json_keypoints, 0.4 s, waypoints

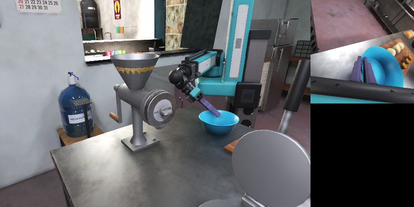R 73 557 53, -77 18 -61, -7 93 36, 7. Camera 242 1463 445, 14 -92 -36, -99 -14 -1
{"arm": {"points": [165.5, 534.6, 126.3, 74.2, 543.9, 47.8, 72.4, 569.2, 57.7]}}

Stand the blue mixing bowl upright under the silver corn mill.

{"arm": {"points": [185.2, 560.3, 151.4, 96.8, 586.8, 74.1, 98.5, 605.4, 81.1]}}
